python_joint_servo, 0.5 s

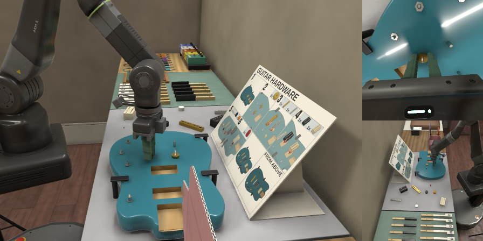R joints 32 35 103 0 42 8, 374 -270 869, 0 0 -100, 64 77 0, 19. Torso joints 435. Camera 149 -920 1303, 40 81 -43, 90 -44 2
arm.servo_j([0.553, 0.615, 1.802, 0.001, 0.725, 0.138])
arm.gripper.move(0.019)
torso.move(0.435)

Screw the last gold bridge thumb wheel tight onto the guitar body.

arm.servo_j([0.551, 0.615, 1.806, -0.007, 0.719, 1.257])
arm.gripper.move(0.000)
